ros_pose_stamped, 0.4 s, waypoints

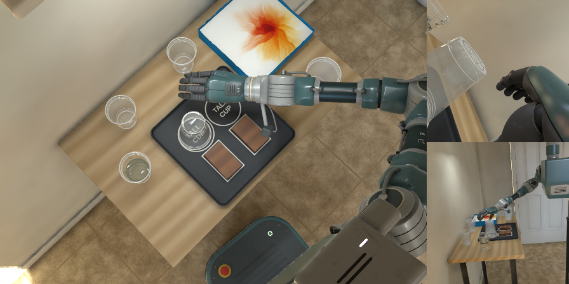R 548 -116 100, 59 30 -75, 36 73 58, 88, tips 15 -5 124, 21 98 125, 4 98 125, -13 98 122, -27 95 107. Base. Camera 225 106 1224, 17 -15 -97, -62 -78 1
pose: {position: {x: 0.5480, y: -0.1160, z: 0.0996}, orientation: {x: 0.273, y: 0.894, z: 0.245, w: 0.258}}
gripper: {position: 0.0878}
thumb: {thumb_x: 0.0151, thumb_y: -0.0051, thumb_z: 0.1244}
index: {index_x: 0.0215, index_y: 0.0979, index_z: 0.1252}
middle: {middle_x: 0.0039, middle_y: 0.0975, middle_z: 0.1248}
ring: {ring_x: -0.0126, ring_y: 0.0984, ring_z: 0.1217}
little: {little_x: -0.0270, little_y: 0.0950, little_z: 0.1069}
base: {forward: 0.0000, left: 0.0000, turn_left: 0.000}

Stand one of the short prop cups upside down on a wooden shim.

pose: {position: {x: 0.5864, y: -0.1291, z: 0.0940}, orientation: {x: 0.122, y: 0.889, z: 0.061, w: 0.438}}
gripper: {position: 0.0881}
thumb: {thumb_x: 0.0153, thumb_y: -0.0058, thumb_z: 0.1244}
index: {index_x: 0.0214, index_y: 0.0981, index_z: 0.1251}
middle: {middle_x: 0.0040, middle_y: 0.0977, middle_z: 0.1248}
ring: {ring_x: -0.0125, ring_y: 0.0981, ring_z: 0.1214}
little: {little_x: -0.0279, little_y: 0.0984, little_z: 0.1051}
base: {forward: -0.0006, left: -0.0006, turn_left: 0.000}
